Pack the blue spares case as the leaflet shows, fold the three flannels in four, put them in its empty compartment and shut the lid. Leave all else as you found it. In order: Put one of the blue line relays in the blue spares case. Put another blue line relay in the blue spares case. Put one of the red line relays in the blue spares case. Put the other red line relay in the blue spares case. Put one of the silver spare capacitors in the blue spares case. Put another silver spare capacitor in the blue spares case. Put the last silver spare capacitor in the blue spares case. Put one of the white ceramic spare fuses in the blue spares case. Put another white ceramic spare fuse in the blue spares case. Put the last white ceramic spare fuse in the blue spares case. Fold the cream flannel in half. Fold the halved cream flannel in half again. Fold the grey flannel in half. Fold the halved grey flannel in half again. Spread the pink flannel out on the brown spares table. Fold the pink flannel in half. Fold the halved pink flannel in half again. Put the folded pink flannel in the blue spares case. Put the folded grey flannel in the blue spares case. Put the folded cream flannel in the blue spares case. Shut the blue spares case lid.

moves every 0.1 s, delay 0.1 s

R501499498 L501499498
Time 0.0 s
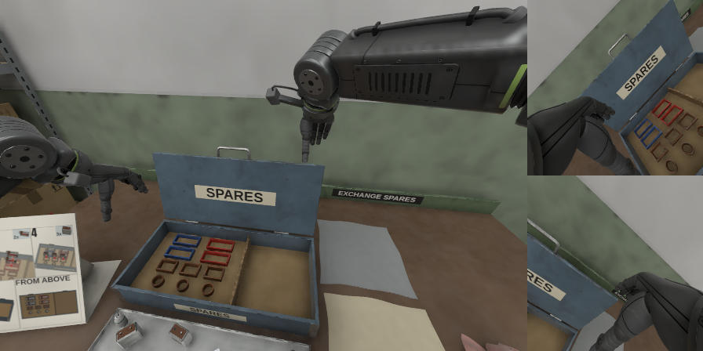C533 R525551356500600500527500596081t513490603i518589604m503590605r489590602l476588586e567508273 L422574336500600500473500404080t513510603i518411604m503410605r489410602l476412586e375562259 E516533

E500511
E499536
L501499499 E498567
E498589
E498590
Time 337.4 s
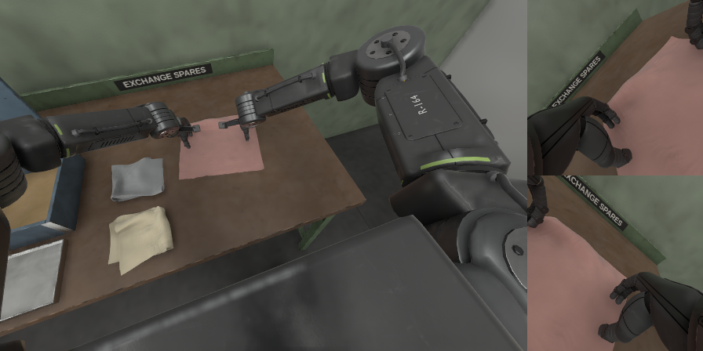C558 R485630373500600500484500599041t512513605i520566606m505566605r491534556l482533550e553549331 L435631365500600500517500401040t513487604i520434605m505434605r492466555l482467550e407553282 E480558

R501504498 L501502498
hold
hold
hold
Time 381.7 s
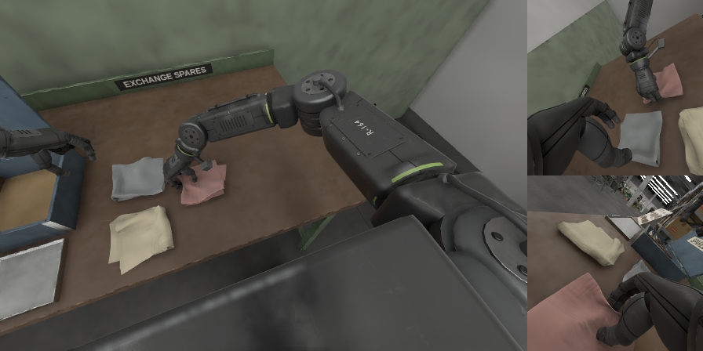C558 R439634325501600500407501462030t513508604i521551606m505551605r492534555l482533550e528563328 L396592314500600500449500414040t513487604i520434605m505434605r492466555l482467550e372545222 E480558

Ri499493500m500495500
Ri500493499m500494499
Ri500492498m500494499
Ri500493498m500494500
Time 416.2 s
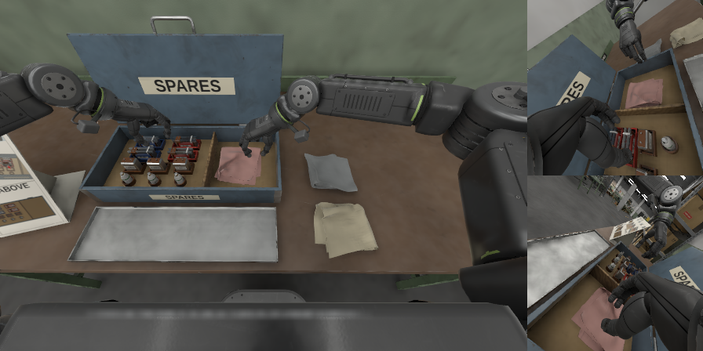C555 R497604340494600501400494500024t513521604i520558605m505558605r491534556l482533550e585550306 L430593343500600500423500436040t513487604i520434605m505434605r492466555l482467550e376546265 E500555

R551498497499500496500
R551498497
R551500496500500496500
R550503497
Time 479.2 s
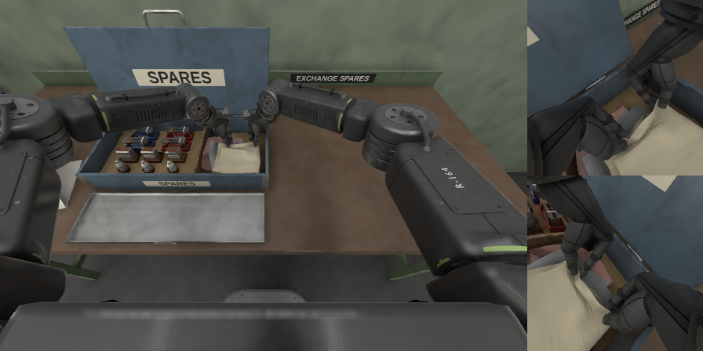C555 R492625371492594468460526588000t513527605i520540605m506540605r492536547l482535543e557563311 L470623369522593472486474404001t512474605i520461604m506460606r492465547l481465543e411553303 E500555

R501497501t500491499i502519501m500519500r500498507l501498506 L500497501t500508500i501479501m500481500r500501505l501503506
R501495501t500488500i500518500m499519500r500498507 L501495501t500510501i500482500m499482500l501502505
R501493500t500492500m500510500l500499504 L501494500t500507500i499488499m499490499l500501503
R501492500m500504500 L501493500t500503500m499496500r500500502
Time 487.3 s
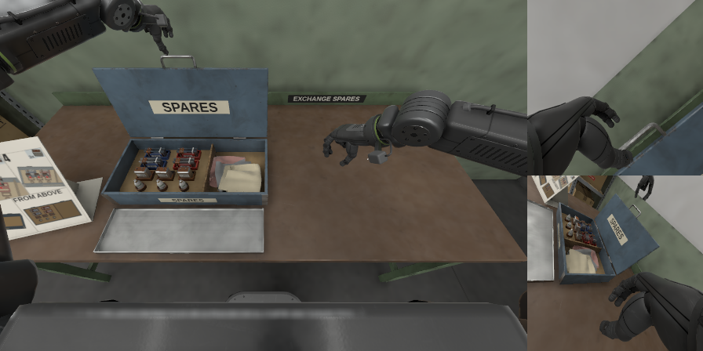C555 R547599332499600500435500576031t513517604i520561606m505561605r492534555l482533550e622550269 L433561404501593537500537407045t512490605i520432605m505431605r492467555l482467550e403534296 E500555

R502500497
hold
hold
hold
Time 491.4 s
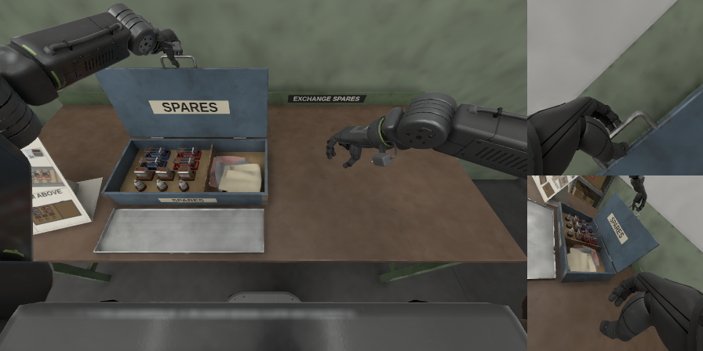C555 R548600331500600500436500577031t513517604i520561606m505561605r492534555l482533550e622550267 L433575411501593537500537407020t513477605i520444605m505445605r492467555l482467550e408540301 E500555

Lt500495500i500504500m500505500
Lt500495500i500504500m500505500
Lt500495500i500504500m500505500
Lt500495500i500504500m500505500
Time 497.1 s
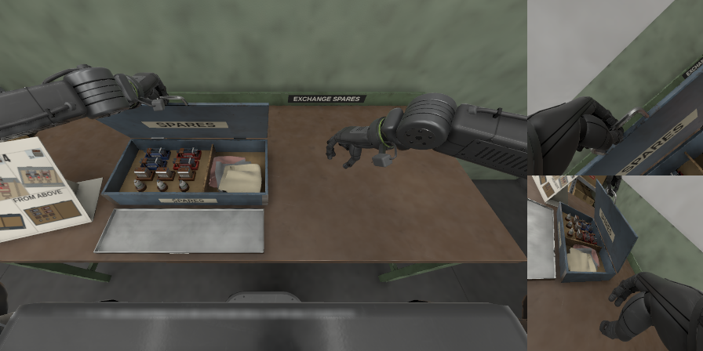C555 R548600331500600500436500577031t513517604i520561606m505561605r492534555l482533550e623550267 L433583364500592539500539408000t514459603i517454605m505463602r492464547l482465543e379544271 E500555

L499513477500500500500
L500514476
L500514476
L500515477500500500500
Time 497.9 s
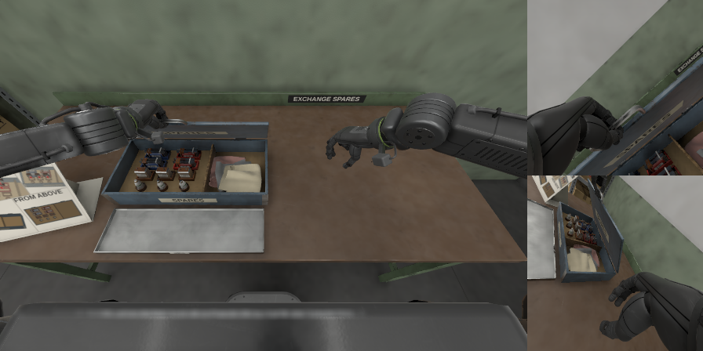C555 R548600331500600500436500577031t513517604i520561606m505561605r492534555l482533550e623550267 L433592351500592539500539408000t514458602i517454605m505464602r492464547l482465543e375549263 E500555

L500517480
L500517480m499507496
L500518481m499505497
L499518481
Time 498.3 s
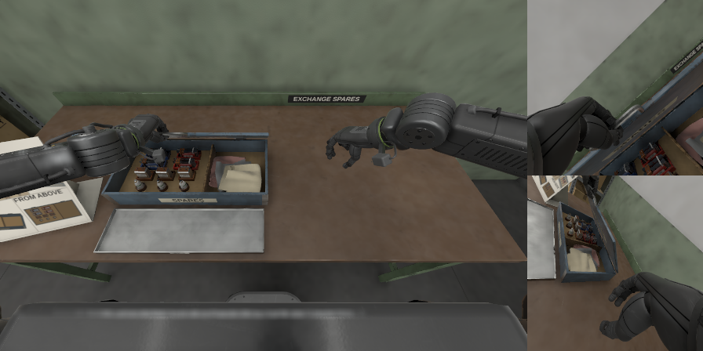C555 R548600331500600500436500577031t513517604i520561606m505561605r492534555l482533550e623550267 L433597346500592540500540408000t514458602i517453605m504465601r492464547l482465543e374551260 E500555

L500519482
L500519482m499505498
L500519483
L500520484
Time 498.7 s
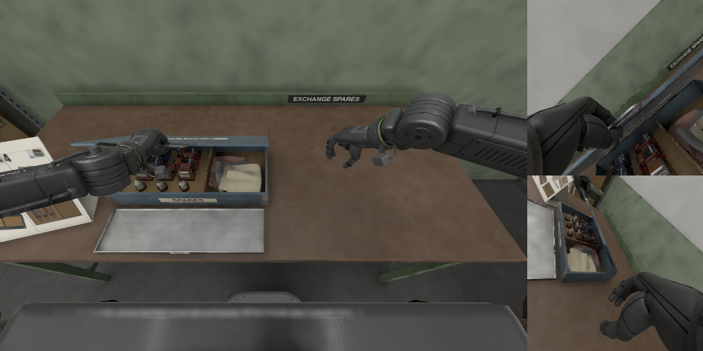C555 R548600331500600500436500577031t513517604i520561606m505561605r492534555l482533550e623550267 L433603340500592540500540408000t514458602i517453606m505465601r492464547l482465543e373553257 E500555

L500521485t502478487
L500521485501500500500
L500521485t503479488m499505497
L500521486
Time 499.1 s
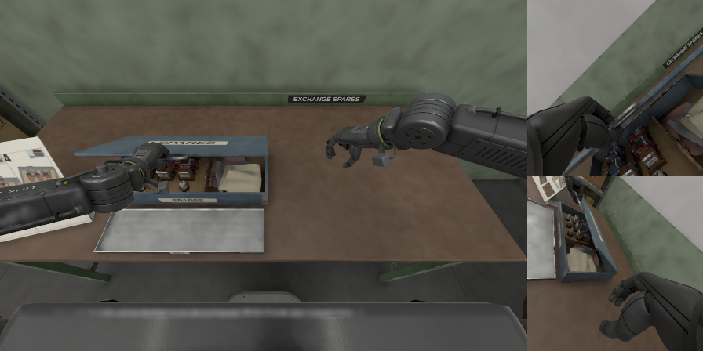C555 R548600331500600500436500577031t513517604i520561606m505561605r492534555l482533550e623550268 L433611335500591541500541409000t514457602i517453606m504466601r492464547l482465543e373556256 E500555

L500522487
L500522488
L500523488
L500523489e502505506
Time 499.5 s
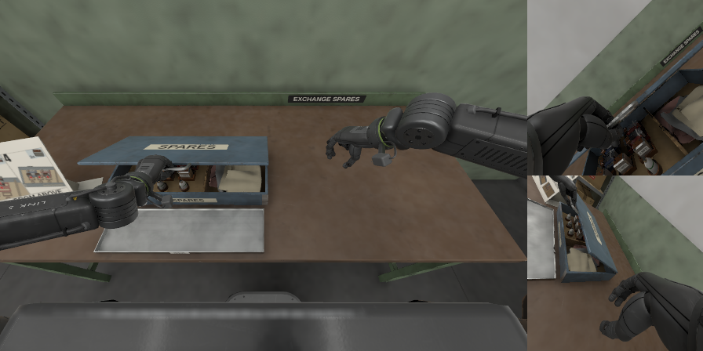C555 R548600331500600500436500577031t513517604i520561606m505561605r492534555l482533550e622550268 L433617332500591541500541409000t513457602i517453606m504466600r492464547l482465543e373557256 E500555

L500523490e503505508
L500523491
L500524491
L500524492501500500500
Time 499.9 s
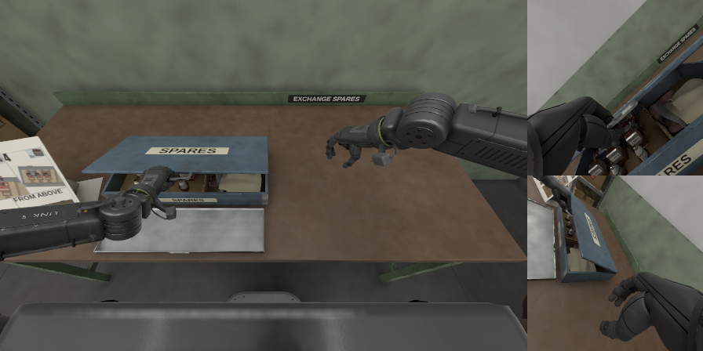C555 R548599331500600500436500577031t513517604i520561606m505561605r492534555l482533550e622549268 L433626329500591541500541409000t513457602i517453606m504467600r492464547l482465543e374560258 E500555

L500524493t502486493i501512495m500501500r500499499l500499499
R500500499 L500524494t501496497i502507498m500497502r500499498
L501522495t499504500i502502499m500494504
L500519496i500501500r500500501l500500501
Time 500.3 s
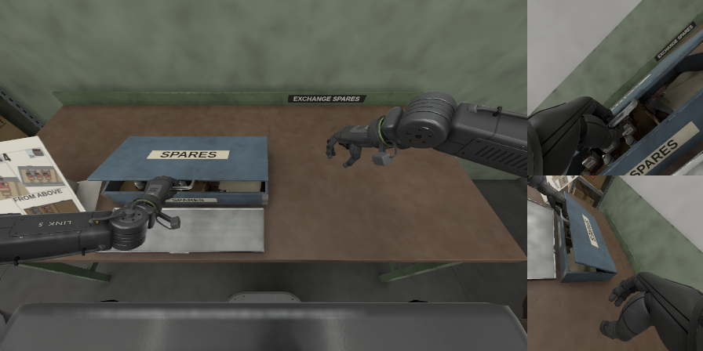C555 R548599331500600500436500577031t513517604i520561606m505561605r492534555l482533550e622549268 L433633327500591542500542409000t514457602i520453605m504466601r492464546l482464542e375562260 E500555

L500514497r500501503l501501502
L500511497r500501504l501502503
Lr500501503l501501503
Li499502499r500501502l500501502
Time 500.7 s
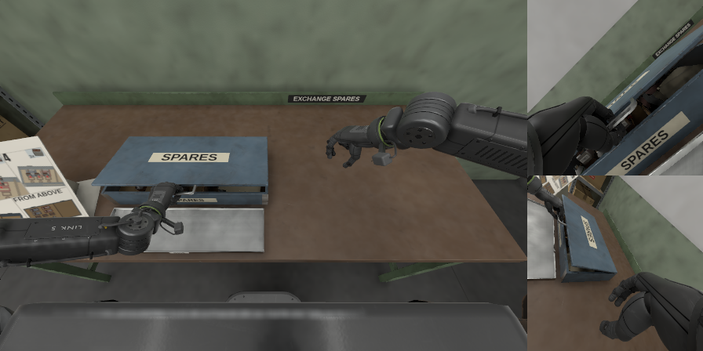C555 R548599331500600500436500577031t513517604i520561606m505561605r492534555l482533550e622549268 L433639326500591542500542409000t514460602i521453606m504464602r492465549l482466544e376565262 E500555

hold
Lr500500501
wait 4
L500500500i500503499
hold
hold
Li499502500
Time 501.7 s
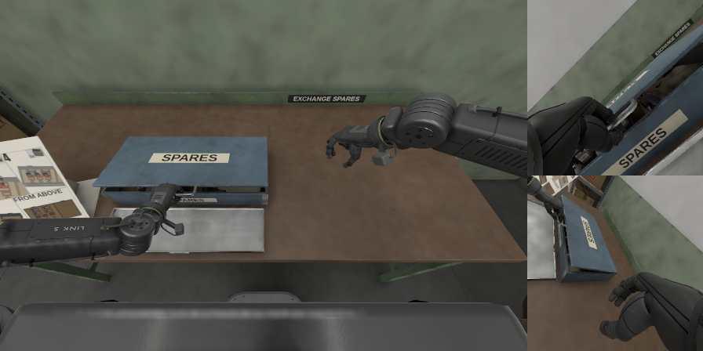C555 R548599331500600500436500577031t513517604i520561606m505561605r492534555l482533550e622549268 L433639326500591542500542409000t514460602i521454605m504464602r492465550l482466545e376565262 E500555

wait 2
Li499503499
L500501499
L500502499
L500503499
L500504499
L500505499
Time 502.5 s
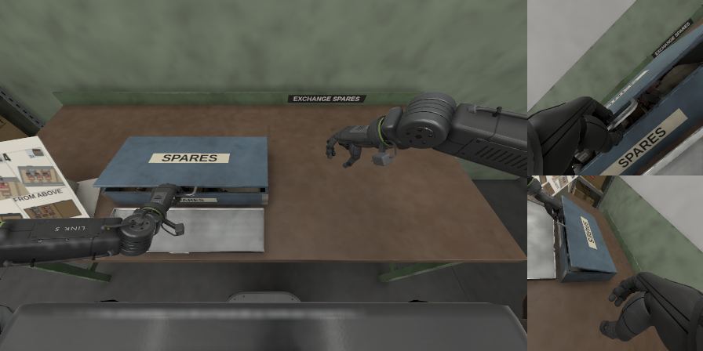C555 R548599331500600500436500577031t513517604i520561606m505561605r492534555l482533550e622549268 L433640326500591542500542409000t514460602i520454606m504464602r492465550l482466545e376565263 E500555

L500506498
L500506498
L500506498
L500506498
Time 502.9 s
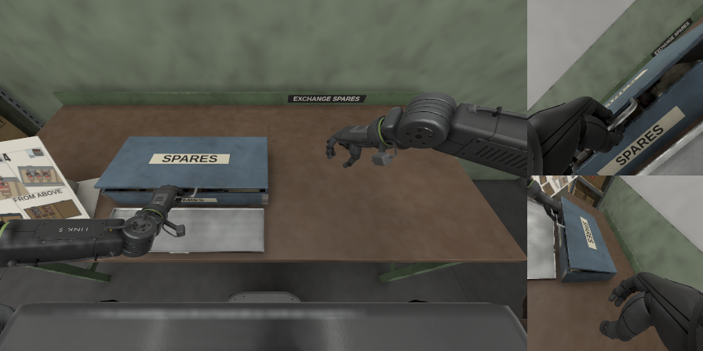C555 R548599331500600500436500577031t513517604i520561606m505561605r492534555l482533550e622549268 L433642326500591542500542409000t514460602i520454606m504464602r492465550l482466545e377566263 E500555

L500506498
L500506498
L500506499
L500506499
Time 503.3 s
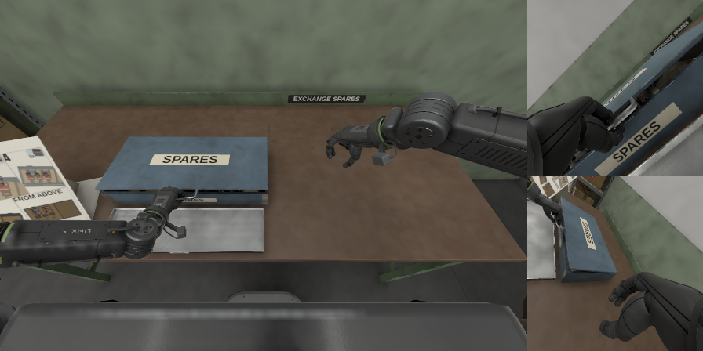C555 R548599331500600500436500577031t513517604i520561606m505561605r492534555l482533550e622549268 L433644325500591542500542409000t514460602i520454606m504464602r492465550l482466545e377567264 E500555

L500506499
L500506499
L500506499
L500506499
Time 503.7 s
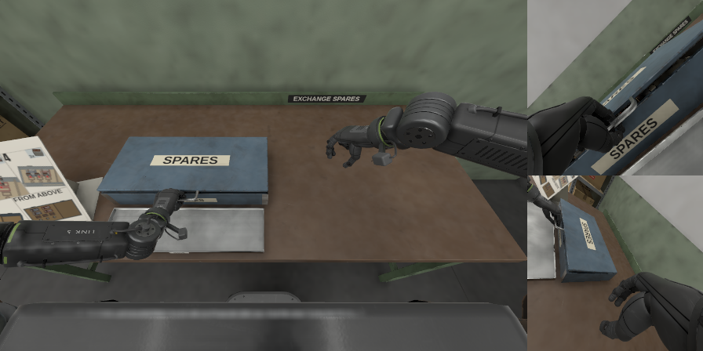C555 R548599331500600500436500577031t513517604i520561606m505561605r492534555l482533550e622549268 L433646325500591542500542409000t514460602i520454606m504464602r492465550l482466545e378569265 E500555

L500506499
L500506499
L500506499
L500506499
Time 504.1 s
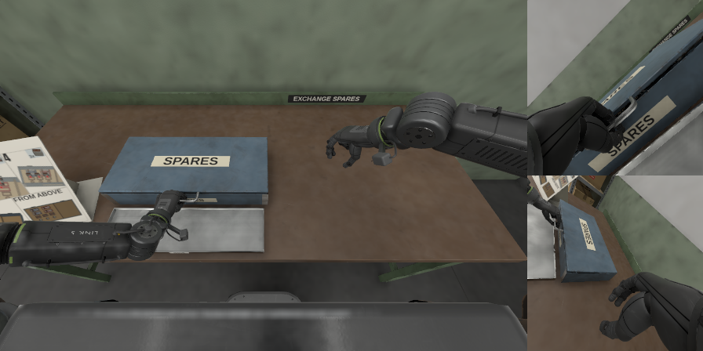C555 R548599331500600500436500577031t513517604i520561606m505561605r492534555l482533550e622549268 L433648325500591542500542409000t514460602i520454606m504464602r492465550l482466545e378570265 E500555

L500506499
L500506498
L500508498
L500500500r500501501
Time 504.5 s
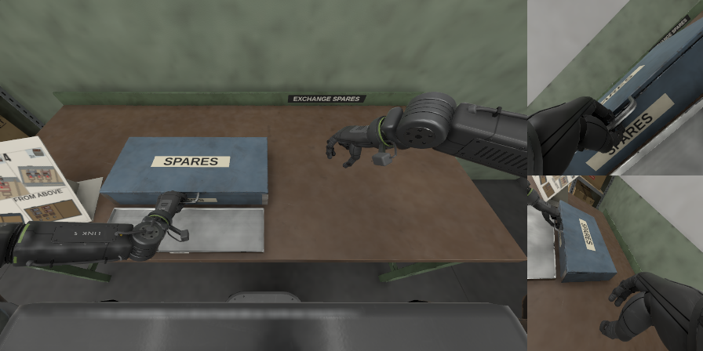C555 R548600331500600500436500577031t513517604i520561606m505561605r492534555l482533550e622550268 L433649325500591542499542409000t514460602i520454606m504464602r492464550l482466545e379571266 E500555

L500499499
hold
L500500499
hold
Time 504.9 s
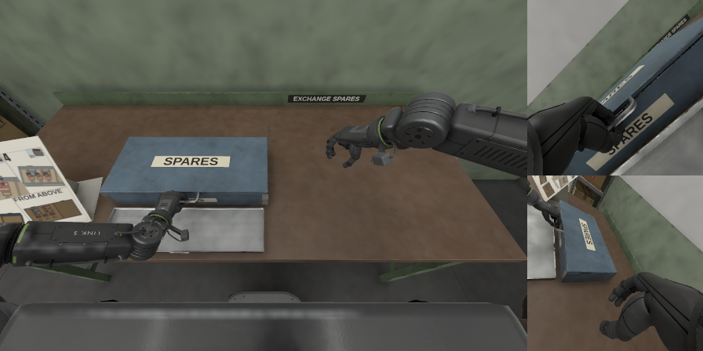C555 R548600331500600500436500577031t513517604i520561606m505561605r492534555l482533550e622549268 L433649325500591542499542409000t514460602i520454606m504464602r492465550l482466545e379570266 E500555

hold
L500500498l500500501
Lt498507502i500498500m500491503r500500501
L500499497t498516502i501491500m500483503r500501503l500500502
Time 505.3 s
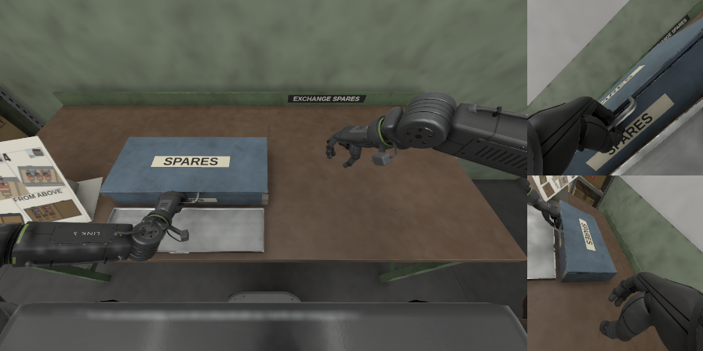C555 R548599331500600500436500577031t513517604i520561606m505561605r492534555l482533550e622549268 L433649325500591542500542409000t514461602i520453606m504463602r492465551l482466546e379570265 E500555

L500498496t498522502i501486500m500481503r500501504l500500502
L500497495501500499500t498519501i500488500m501482502r500501504l500500502
L500497495m501489500
L500497495t500504500m501492500l500500501
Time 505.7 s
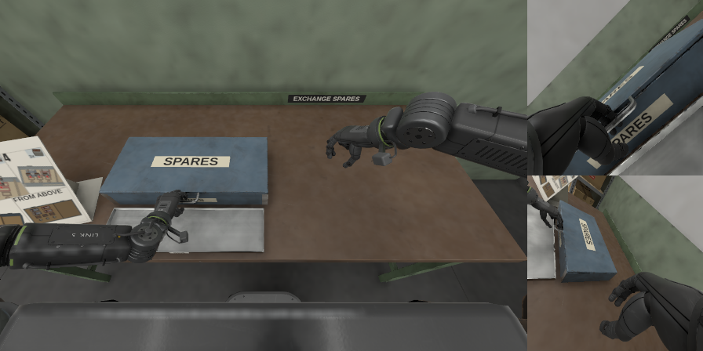C555 R548599331500600500436500577031t513517604i520561606m505561605r492534555l482533550e622549268 L433649324500591542500542409025t512481604i521441606m505445605r492466555l482466548e378570265 E500555

L500497496m500493500l501501502
Lm500494500
L500498498t501499500
Lm501496501
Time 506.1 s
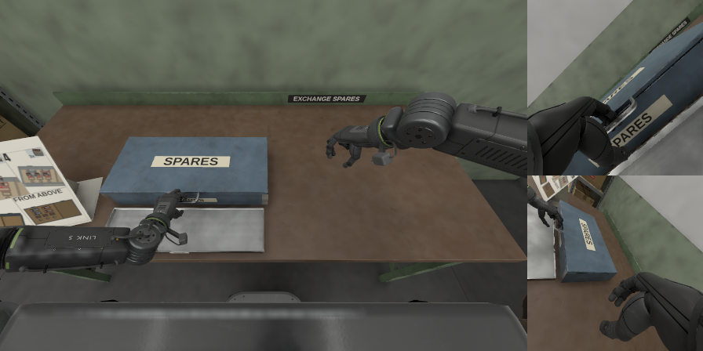C555 R548599331500600500436500577031t513517604i520561606m505561605r492534555l482533550e622549268 L433648323501591542500542409031t512483604i520439606m505439605r492466556l482467550e378570264 E500555

hold
L500499499
hold
Lm500498501
hold
L500499499m500499500
L500497499
L500494499
L500491499m499500500
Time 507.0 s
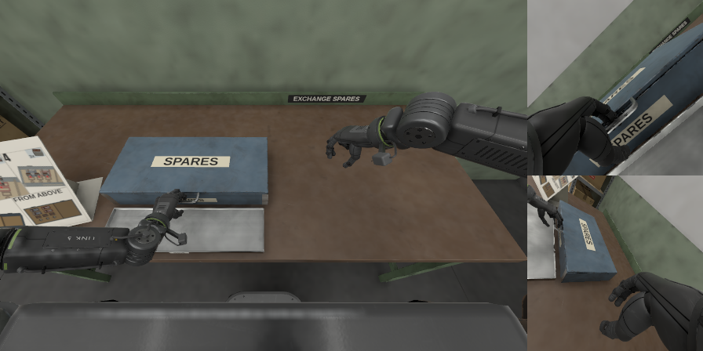C555 R548599331500600500436500577031t513517604i520561606m505561605r492534555l482533550e622549268 L433647322501591543500543409031t513482604i520439606m506438605r492466556l482467550e378570263 E500555

L500488499
L500487499m500501500
L500485499
L500485499
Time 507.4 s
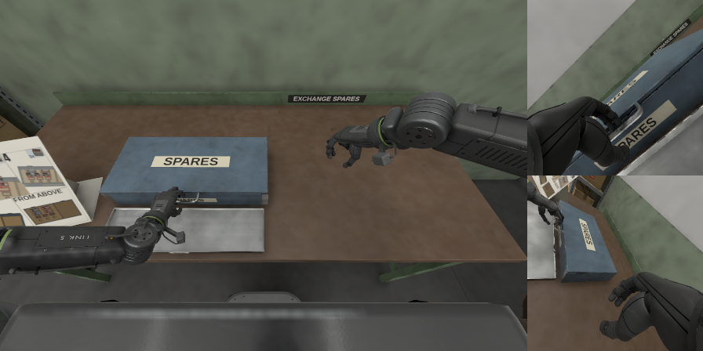C555 R548599331500600500436500577031t513517604i520561606m505561605r492534555l482533550e622549268 L433643322501591542500542409031t513482604i520439606m505438605r492466556l482467550e376567261 E500555

L500484500m500501500
L500485499
L500486499
L500487499
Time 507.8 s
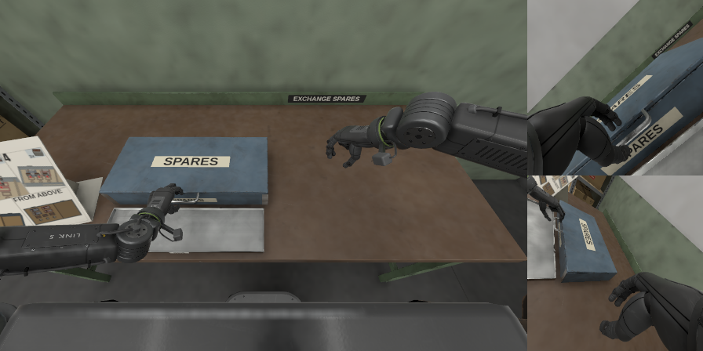C555 R548599331500600500436500577031t513517604i520561606m505561605r492534555l482533550e622549268 L433638322501591542500542409030t513482604i520439606m505439605r492466556l482467550e375565259 E500555

L500489499
L500491499
hold
hold
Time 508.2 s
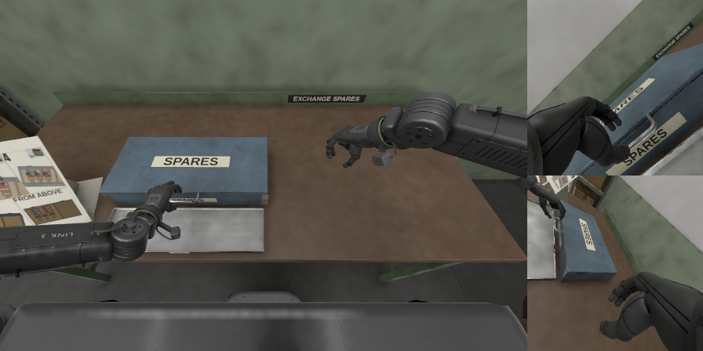C555 R548599331500600500436500577031t513517604i520561606m505561605r492534555l482533550e622549268 L433635322501591542500542409030t513482604i520439606m505439605r492466556l482467550e374564257 E500555

hold
hold
Rt500495500i500506499m500505500 L500495499499500500500t500506501i500494500m500494500
Rt500489500i500511499m500511500 L500491499498500500500t500511501i500488500m500489500
Rt500485500i500516500m500516500 L499485500497500500500t500516501i500484500m500484500
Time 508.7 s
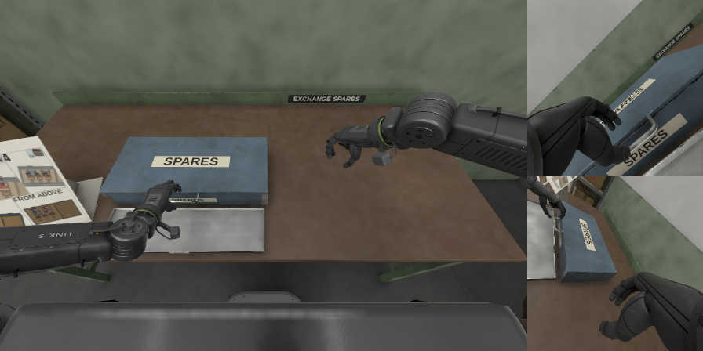C555 R548599331500600500436500577035t513515604i520563605m505563605r492534555l482533550e622549268 L433635322501591542500542409036t513485604i520436606m505436605r492466556l482467550e374564257 E500555

Rt500482500i500517500m500517500 L499481500496500500500t500518500i500483500m500483500
Rt500482499i500517500m500518500 L498476500495500500500t500518499i500483499m500482500
Rt500487499i500512499m500513500 L498473499495501500500t500513498i500488498m500487500
L496472500493502501500
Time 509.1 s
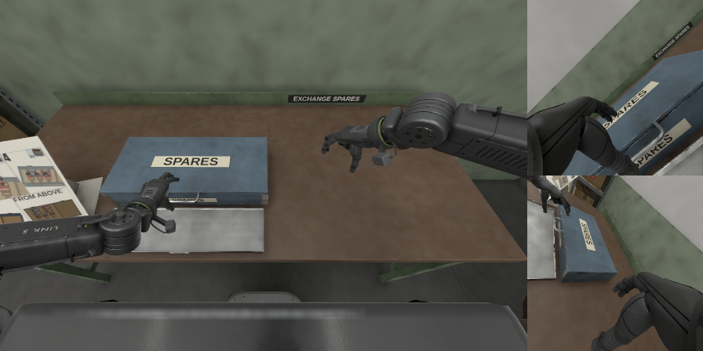C555 R548599331500600500436500577079t513494604i520585605m506585606r492534555l482533550e622549268 L432628323501593538500538407079t513506604i520415605m505415606r492466556l482467550e373561254 E500555

L494472501491504501500
Rt500499500 L493472502490505501500
L492472502491506501500
L492472501491506501500
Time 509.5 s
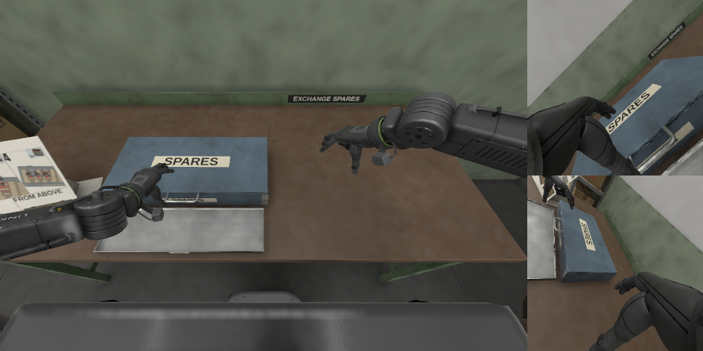C555 R548599331500600500436500577081t513490603i520589604m506589605r492534555l482533550e622549268 L430620323501596528496528404080t513511603i520411604m505411606r492466556l482467550e371557248 E500555

L492472501491506501500
L492472501491506500500
L492472502491506500500
R501500498500501500500 L493475502492506500500
